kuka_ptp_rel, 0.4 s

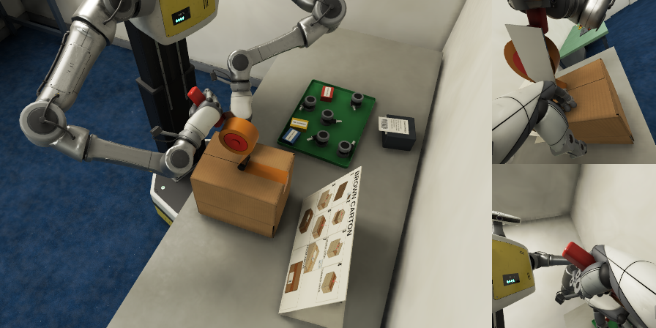R joints 30 69 -63 106 -4 71 111, 375 -179 1220, -72 66 -20, 45 67 59, 0, tips 23 68 116, 23 44 72, 6 41 71, -10 39 66. L joints 67 26 -101 124 16 -71 88, 431 -104 1027, 2 -2 -100, -74 67 -3, 69, tips 12 -8 134, 24 -93 135, 6 -93 134, -11 -94 131. Torso joints 920. Base. Camera 1044 -687 1992, -42 42 -80, 72 69 -1

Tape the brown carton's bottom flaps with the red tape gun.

R: PTP_REL {A1 -8.17, A2 5.84, A3 1.76, A4 6.04, A5 -2.20, A6 1.65, A7 -8.94}
L: GRIP(69.3)
L: SET_middle({middle_x 0.3, middle_y 0.0, middle_z 1.1})
